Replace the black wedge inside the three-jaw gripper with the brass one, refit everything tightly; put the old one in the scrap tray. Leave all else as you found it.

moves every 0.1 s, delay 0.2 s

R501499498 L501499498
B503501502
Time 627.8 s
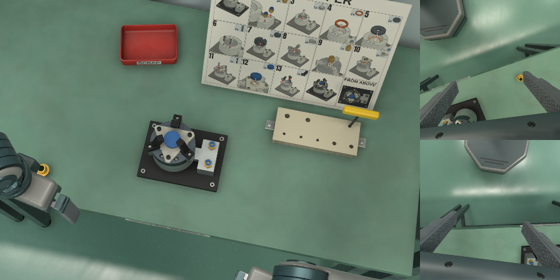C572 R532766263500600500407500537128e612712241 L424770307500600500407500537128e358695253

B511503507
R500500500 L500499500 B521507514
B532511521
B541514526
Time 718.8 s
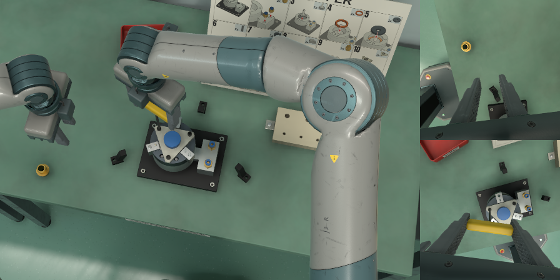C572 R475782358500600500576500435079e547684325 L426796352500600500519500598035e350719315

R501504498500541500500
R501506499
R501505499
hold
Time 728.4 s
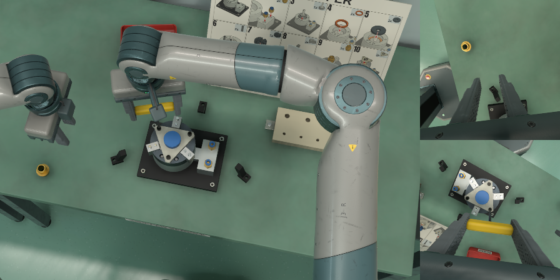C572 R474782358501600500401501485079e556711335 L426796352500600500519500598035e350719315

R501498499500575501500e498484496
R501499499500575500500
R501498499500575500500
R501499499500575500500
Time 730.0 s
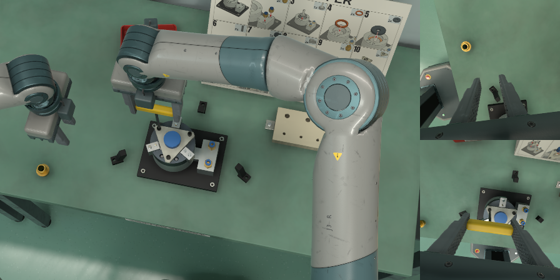C572 R475782358500600500595500470079e549686327 L426796352500600500519500598035e350719315

R502498498500574500500
R501500499500564500500
R501504499500541500500
R500507499500519500500
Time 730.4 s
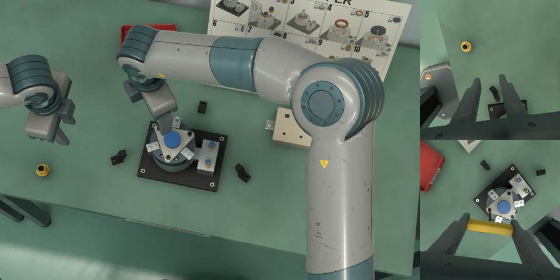C572 R475782358500600500539500408079e543678322 L426796352500600500519500598035e350719315

hold
hold
hold
hold
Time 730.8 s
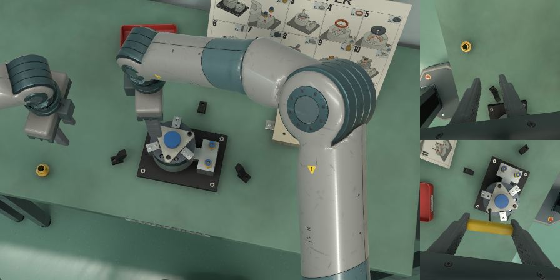C572 R474783358500600500503500400079e540676320 L426796352500600500519500598035e350719315

R501501498500475500500
R501501498500450500500
R501501498500430500500
R501501499500424500500e518527517
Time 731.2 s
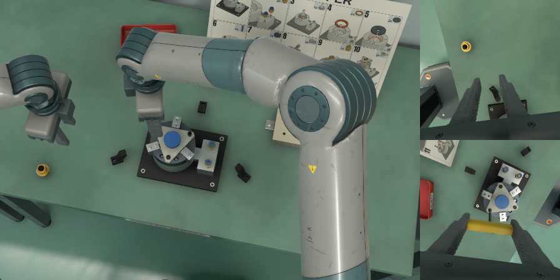C572 R474783358500600500516500401079e540676320 L426796352500600500519500598035e350719315

R502501499499423500500
R502501499499422500500
R502501499499422500500
R502501499500422501500
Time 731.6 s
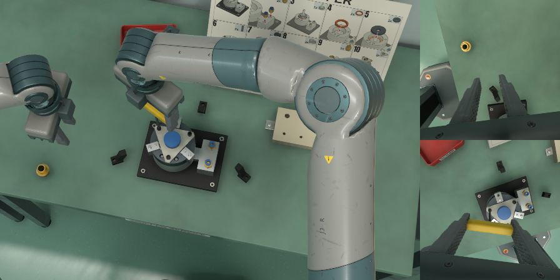C572 R474783358501600500585499447079e546683325 L426796352500600500519500598035e350718315

R502501499499423501500e512527511
R501501499500423501500
R501501499500422500500
R501501499500422500500
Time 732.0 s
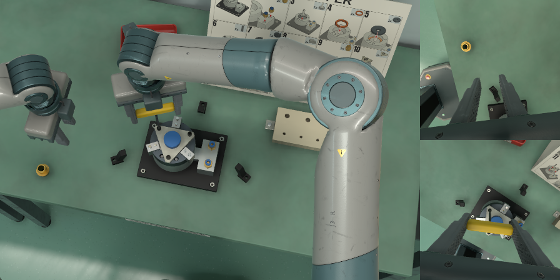C572 R475783358500600500594500533079e551692329 L426797352500600500519500598035e350718315

R501500499500423500500
R501500499499425500500e504523508
R501500499500426500500
R501501499500426500500
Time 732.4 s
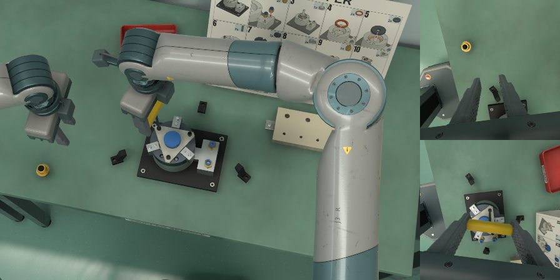C572 R474783358500600500534500594079e554699332 L426796352500600500519500598035e350719315

R501501499500426500500
R501500499499426500500e502518505
R501500499499426500500
R501500499500426500500
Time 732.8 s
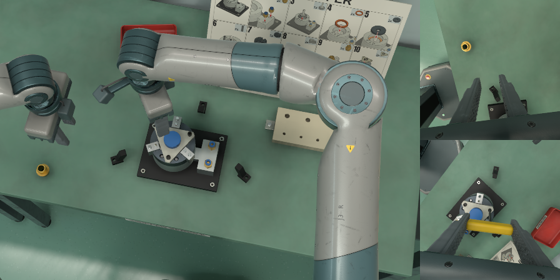C572 R474783358500600500451500587079e555705334 L426796352500600500519500598035e350719315

R501500499500426500500
R501500499500426500500
R501500499500426500500e501515503
R501500499500426500500
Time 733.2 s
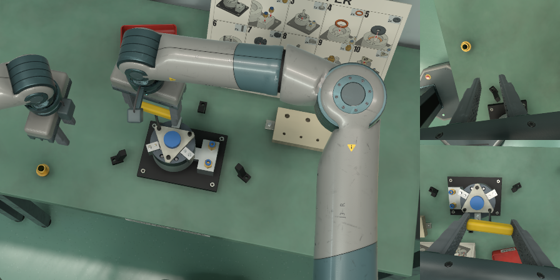C572 R474783358501600500402500521079e556710335 L426796352500600500519500598035e350718315

R501499499500440500500
R502495499500470500500
R502492499500506500500
R502492499500540500500e499490498
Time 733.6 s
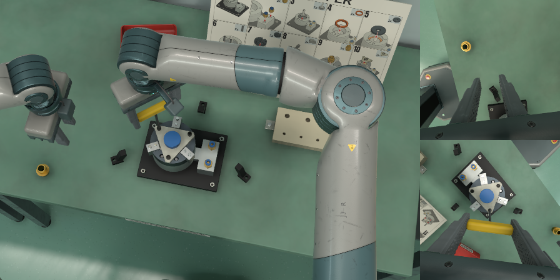C572 R474783358501600500416500446079e556714336 L426796352500600500519500598035e350719315

R501494499501560500500e498486497
R500498499501571500500e498487497
R500499499500574501500
R501499499500574501500
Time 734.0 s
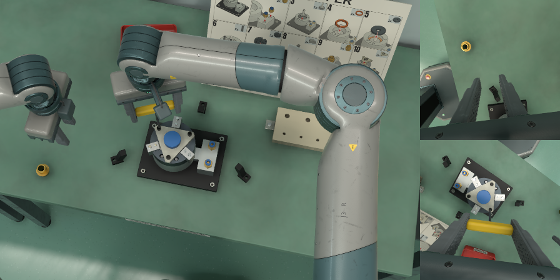C572 R475782358501600500401501486079e556712335 L426796352500600500519500598035e350719315

R501499499500574501500e497487497
R501499499500574500500
R501499499500575500500
R501498499500575500500
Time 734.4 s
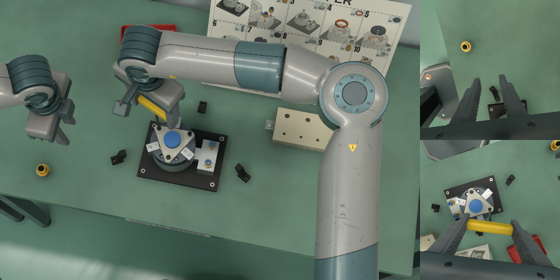C572 R474782358500600500425500567079e556707334 L426796352500600500519500598035e350719315

R502498499500575501500e496483495
R502498499500575501500
R502499499500575500500
R501499498500575500500
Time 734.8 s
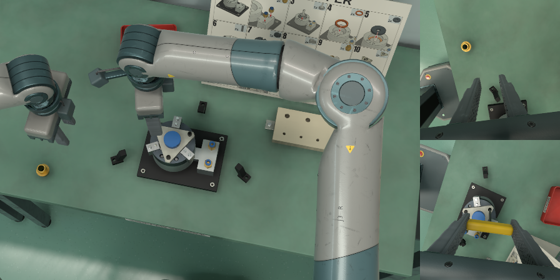C572 R475782358500600500503500600079e555702333 L426797352500600500519500598035e350719315

R501499499500574500500
R501499499501574500500e490479492
R501498498500574500500
R501498498500575500500
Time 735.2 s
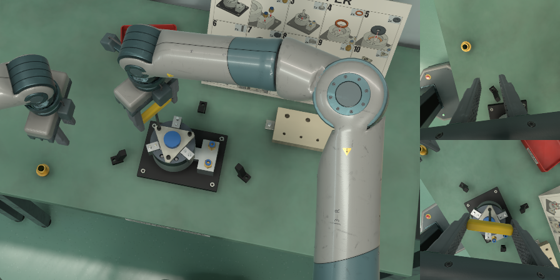C572 R475782358500600500572500570079e553695331 L426796352500600500519500598035e350719315

R501498498500575500500
R501499499500575500500
R501499499500575500500e482477488
R501499499500575500500
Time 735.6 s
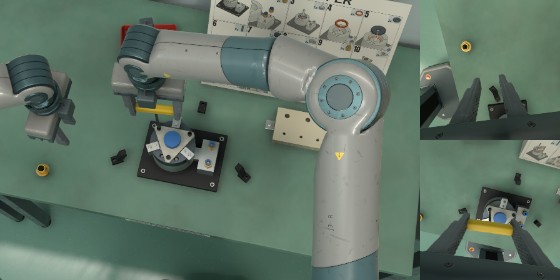C572 R475782358500600500598500479079e550687327 L426796352500600500519500598035e350719315

R501498499500575499500
R501499498500574500500
R501501499500563500500
R502505499500541500500
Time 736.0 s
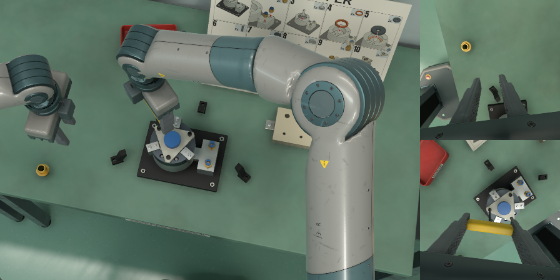C572 R475782358500600500547500412079e544679322 L426796352500600500519500598035e350718315

R502506499
R501504499
hold
hold
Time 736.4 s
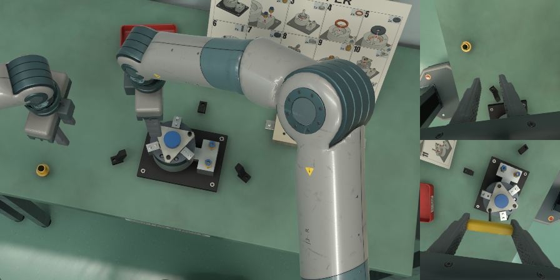C572 R475783358500600500503500400079e539674319 L426796352500600500519500598035e350718315

hold
R501501498501476499500
R501501498501452500500
R501501498500433500500
R502501499499427500500
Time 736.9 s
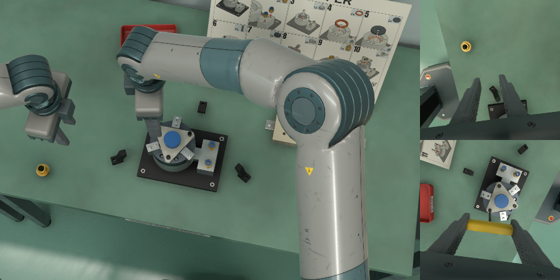C572 R475783358500600500502500400079e539675319 L426796352500600500519500598035e350718315

R501501499499426500500
R501501499499425500500
R501501499500425500500
R502501499500425501500e514527513
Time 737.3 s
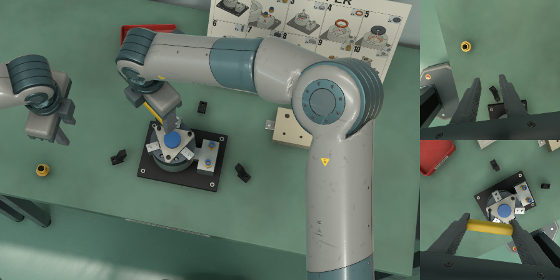C572 R474783358501600500576500434079e546682325 L426797352500600500519500598035e350719315

R502501499499425501500
R502501499499425500500
R501501499500425500500
R501500499500426500500
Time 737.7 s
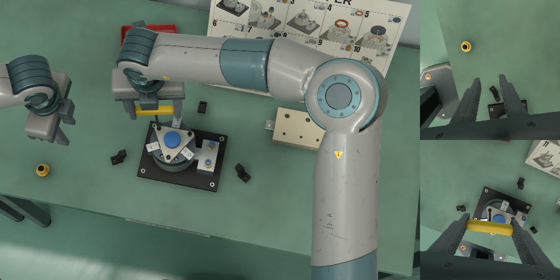C572 R474783358500600500599500515079e551690329 L426796352500600500519500598035e350719315

R501501499500426500500e506522508
R501501499500425500500
R501501499499425500500
R501500499499425500500
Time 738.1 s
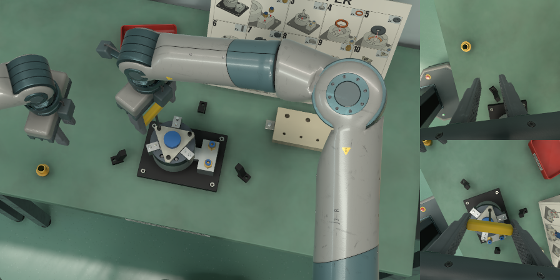C572 R474783358500600500554499584079e553698331 L426796352500600500519500598035e350719315

R502500499499426500500
R502501499500425500500e504518505
R502501499500425500500
R501501499500425500500
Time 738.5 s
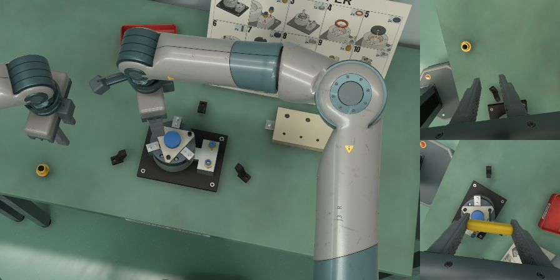C572 R474783358501600500471500596079e555704334 L426797352500600500519500598035e350719315

R501501499500426500500
R501500499500430500500
R501498499500449500500
R501494499
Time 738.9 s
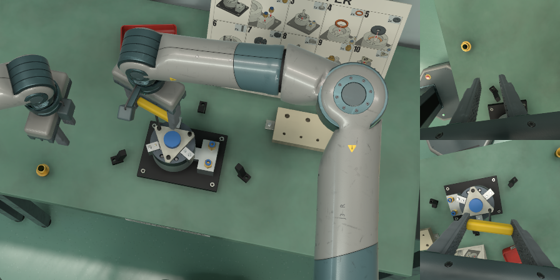C572 R474783358500600500409500540079e556709335 L426796352500600500519500598035e350719315

R501487498500491500500
R501481496500502500500
R503478491500515500500e501483496
R506479485500529500500e505479494
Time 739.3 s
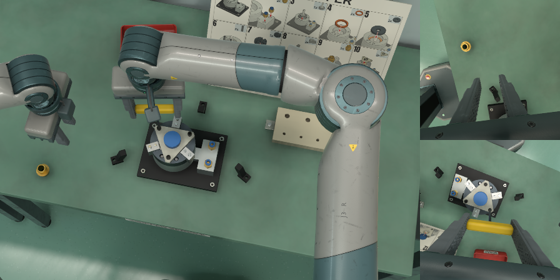C572 R474782358500600500400500498079e557711335 L426797352500600500519500598035e350719315

R508485479500544500500
R510492475500553500500
R511497472500558500500
R511500472500558500500
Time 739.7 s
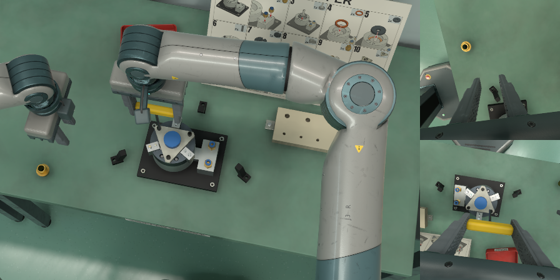C572 R476775354500600500403500525079e558704333 L426797352500600500519500598035e350719315

R510505474499554500500e509484493
R508511477499547501500
R506517484499532500500
R504519490500518500500
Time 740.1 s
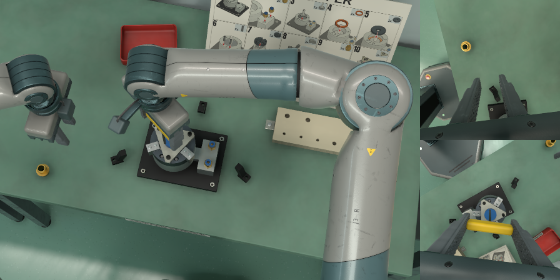C572 R479775345500600501439500579079e562698331 L426796352500600500519500598035e350719315

R502515496500507500500
hold
hold
hold
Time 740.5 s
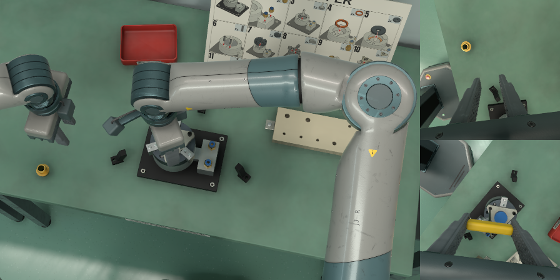C572 R480782342500600500464500593079e563698331 L426796352500600500519500598035e350719315

hold
hold
R501499499500496500500
R500500499500493500500
R500502499500493500500
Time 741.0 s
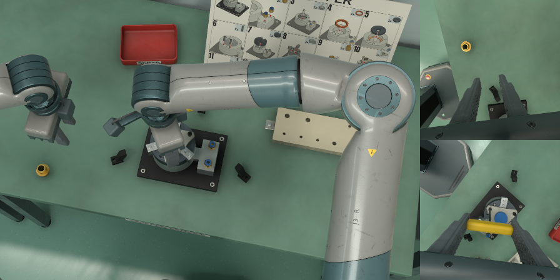C572 R480782342500600500465500594079e563698331 L426796352500600500519500598035e350719315

R500504499
R501506499
R501506498
R501504498
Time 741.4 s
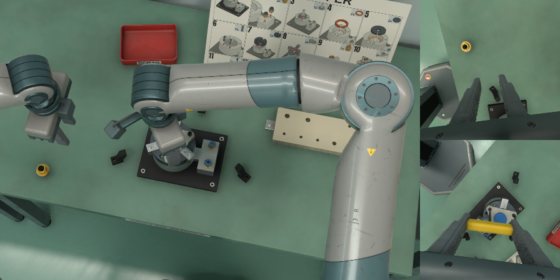C572 R480783342500600500459500591079e563699331 L426796352500600500519500598035e350719315

hold
hold
hold
R501500499500479500500
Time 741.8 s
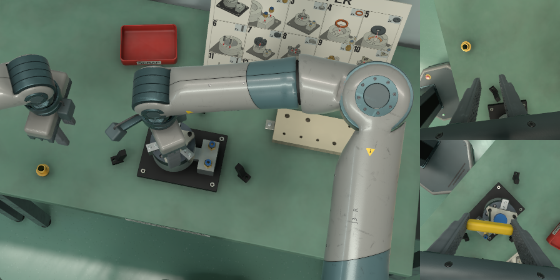C572 R480784342500600500458500591079e563700331 L426796352500600500519500598035e350719315

R501500499500458500500
R501500499500442500500e503517505
R501500499500437500500
R501500499500436500500
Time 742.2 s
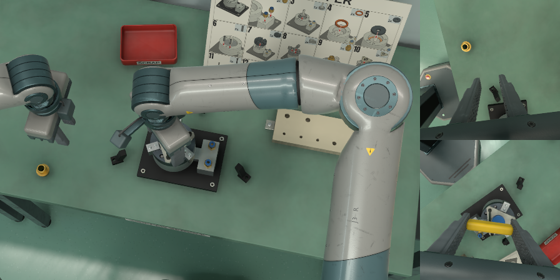C572 R480784342500600500435500576079e563702332 L426797352500600500519500598035e350719315

R501500499500435500500e503515504
R501500499500435500500
R501500499500435500500
R501500499500436500500
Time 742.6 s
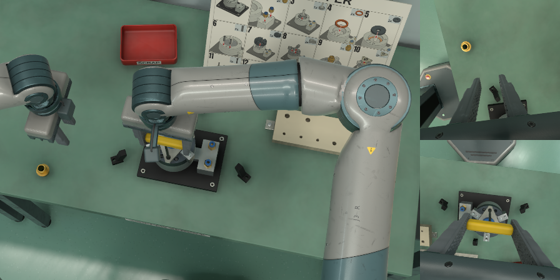C572 R480784342500600500401500512079e564707333 L426796352500600500519500598035e350719315

R501500500500436500500
R501500500500436500500e502514503
R501500499500440500500
R502496499500464501500
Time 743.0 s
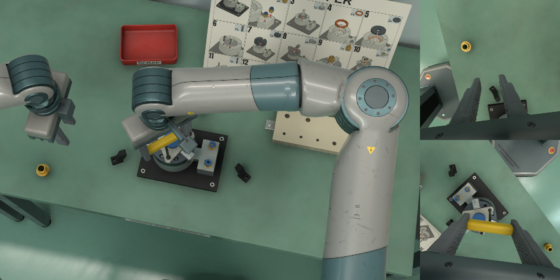C572 R480784341500600500414501450079e564711335 L426796352500600500519500598035e350719315

R502493499500494501500
R502492500500529500500
R501493499500553500500e498486497
R500497499500568500500e497485497
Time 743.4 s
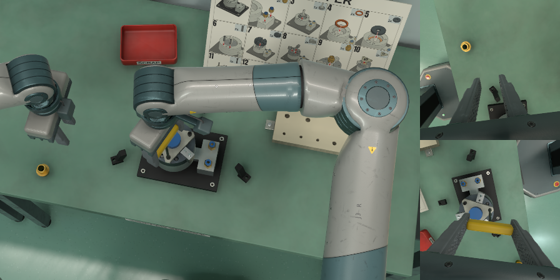C572 R480783342500600500444500417079e565714335 L426797352500600500519500598035e350719315

R500498499500573500500
R501499499500574500500
R501499499500574500500e498484496
R501499499500574500500
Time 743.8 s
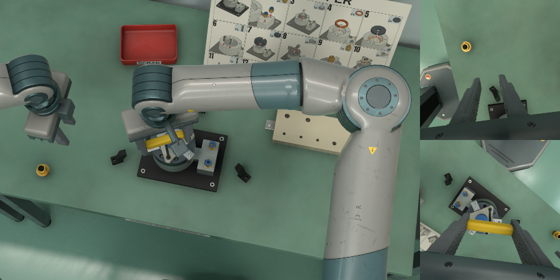C572 R480782342500600500402500479079e564709334 L426796352500600500519500598035e350719315

R501499499500575501500
R501499499500575501500e496483495
R501499499500575501500
R501499499500574500500
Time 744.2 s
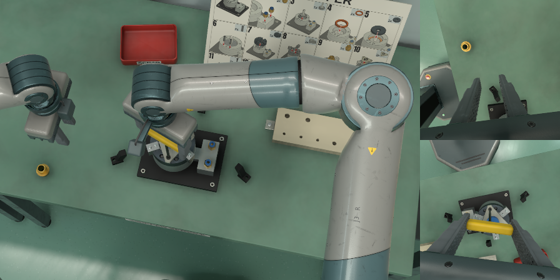C572 R480783342500600500421500561079e564703332 L426796352500600500519500598035e350719315

R501499499500574500500e493479493
R501498498500575500500
R501498499500575500500
R501498498500575500500
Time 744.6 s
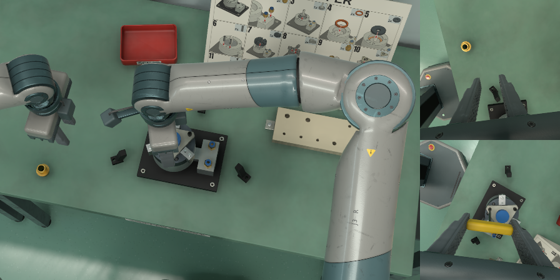C572 R480783342500600500495500600079e562696330 L426796352500600500519500598035e350719315

R501499499500575500500e489477490
R501499499501575500500
R501499499501574500500
R501499498500574500500
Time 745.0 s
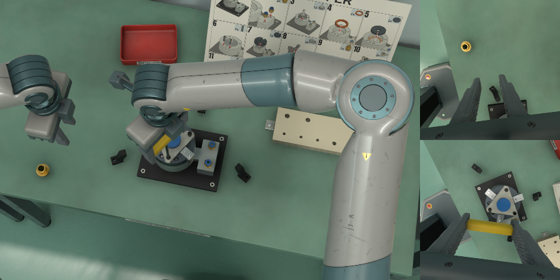C572 R480783342500600499574500567079e560688327 L426797352500600500519500598035e350719315

R502499499500574500500e483474486
R502499499500575500500
R501498499500575500500
R501498498500575500500
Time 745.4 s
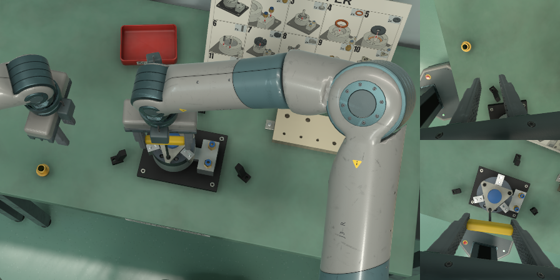C572 R480783342500600500599500487079e555679322 L426796352500600500519500598035e350719315

R501499499500571500500
R501503499500550500500
R501507499500527500500
hold
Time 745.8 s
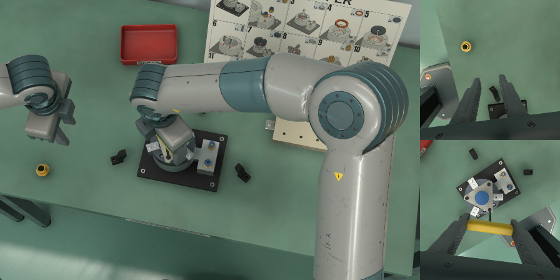C572 R480783342500600500556500417079e548669316 L426796352500600500519500598035e350719315

hold
hold
hold
R501501499501476499500
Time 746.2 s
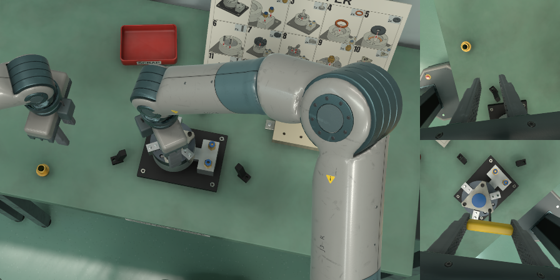C572 R480784342500600500543500410079e545668315 L426796352500600500519500598035e350719315

R500501498501453499500
R501500498500434500500
R501500499499429500500
R502500499499427501500e523532521
